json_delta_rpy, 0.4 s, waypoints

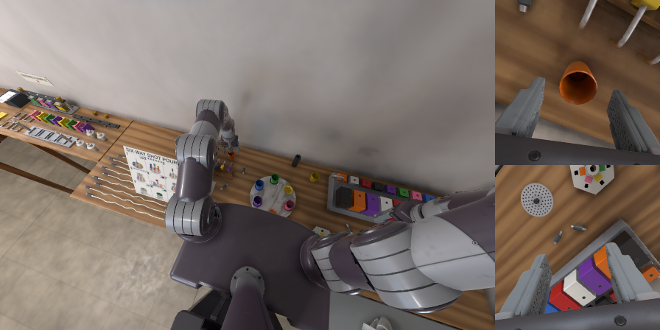R 233 -412 327, 0 0 -100, 54 84 1, 62. L 519 277 81, 0 0 -100, -26 97 0, 70. Base. Camera 6 18 915, 47 14 -87, 29 -96 0

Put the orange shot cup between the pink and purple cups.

{"right": {"position": {"x": -0.2, "y": 0.0, "z": 0.0}}, "left": {"position": {"x": 0.0, "y": 0.5, "z": -33.2}, "rotation": {"roll": 0.0, "pitch": -0.2, "yaw": 0.0}}}
